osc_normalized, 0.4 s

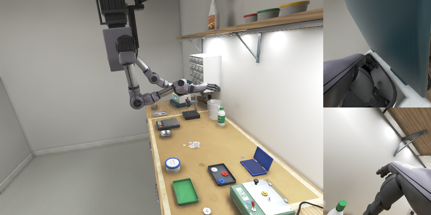R 574 -204 1172, 68 -17 -71, 64 -34 69, 96, tips 15 -12 123, 26 105 124, 5 106 125, -16 106 122, -40 102 103. L 534 432 972, 2 10 -99, 1 -99 -10, 61, tips 16 5 123, 25 -99 125, 5 -43 74, -11 -40 66, -27 -38 59. Base. Camera 55 -1304 1545, 13 93 -35, 98 -18 -10

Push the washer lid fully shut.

[0.000, 0.000, 0.000, 0.000, 0.000, 0.000, -1.00, 0.000, 0.000, 0.000, 0.000, 0.000, 0.000, 0.000, 0.000, 0.000, 0.000, 0.000, 0.000, 0.000, 0.000, 0.000, -0.006, 0.001, 0.317, 0.000, 0.000, 0.000, -0.17, 0.007, 0.008, 0.006, -0.002, 0.022, 0.006, 0.000, 0.000, 0.000, 0.000, 0.000, 0.000, 0.000, 0.000, 0.000, 0.000, 0.000, 0.000]
